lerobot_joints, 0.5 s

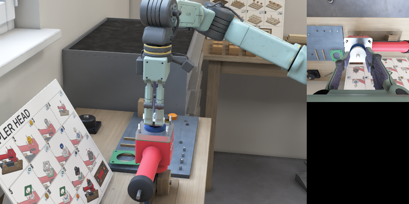R joints 31 110 -80 88 -70 100 -104, 733 151 205, 0 0 -100, 26 97 0, 42. Torso joints 600. Base. Camera 869 1217 628, -11 -93 -34, -99 11 3
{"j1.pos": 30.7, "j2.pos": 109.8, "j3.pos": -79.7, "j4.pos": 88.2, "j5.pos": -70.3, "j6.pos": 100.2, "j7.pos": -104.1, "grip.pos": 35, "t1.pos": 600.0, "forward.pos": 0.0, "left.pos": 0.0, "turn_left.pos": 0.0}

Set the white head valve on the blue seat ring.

{"j1.pos": 30.8, "j2.pos": 109.1, "j3.pos": -80.3, "j4.pos": 89.0, "j5.pos": -70.9, "j6.pos": 99.4, "j7.pos": -103.8, "grip.pos": 27, "t1.pos": 600.0, "forward.pos": 0.0, "left.pos": -0.2, "turn_left.pos": 0.0}
